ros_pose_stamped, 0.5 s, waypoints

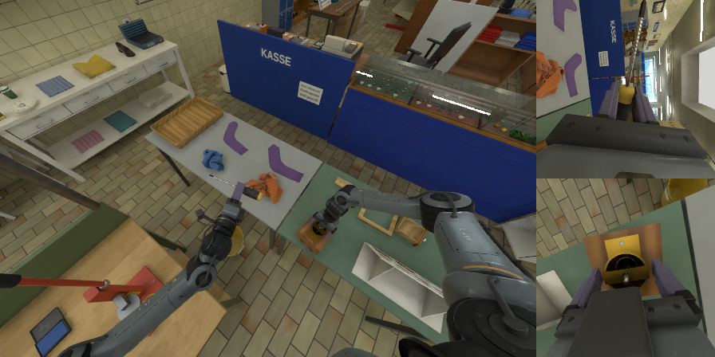R 349 -374 145, -9 24 -97, 95 33 0, 90. L 546 -65 488, 79 -61 -12, -10 -31 94, 27. Base. Camera 222 -29 1057, 48 -22 -85, -42 -91 0
right_pose: {position: {x: 0.3495, y: -0.3737, z: 0.1452}, orientation: {x: -0.576, y: -0.807, z: -0.073, w: 0.105}}
right_gripper: {position: 0.0896}
left_pose: {position: {x: 0.5456, y: -0.0646, z: 0.4884}, orientation: {x: 0.714, y: 0.221, z: 0.383, w: 0.543}}
left_gripper: {position: 0.0268}
base: {forward: 0.0000, left: 0.0000, turn_left: 0.000}

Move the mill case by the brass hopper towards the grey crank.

right_pose: {position: {x: 0.3498, y: -0.3734, z: 0.1453}, orientation: {x: -0.572, y: -0.809, z: -0.076, w: 0.109}}
right_gripper: {position: 0.0639}
left_pose: {position: {x: 0.5460, y: -0.0641, z: 0.4889}, orientation: {x: 0.714, y: 0.221, z: 0.384, w: 0.542}}
left_gripper: {position: 0.0000}
base: {forward: 0.0000, left: 0.0001, turn_left: 0.000}
